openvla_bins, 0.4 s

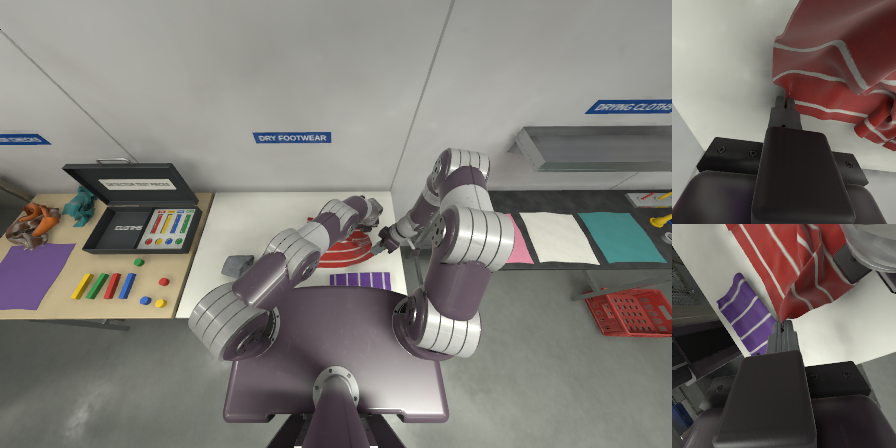R 151 102 868, -49 53 69, 39 -58 72, 3. L 123 18 1027, -4 33 94, -100 5 -6, 3. Base. Head 0 60. Camera 1775, 0 -50 -87

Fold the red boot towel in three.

131 120 118 128 139 125 6 122 115 109 129 125 114 5 128 128 128 128 128
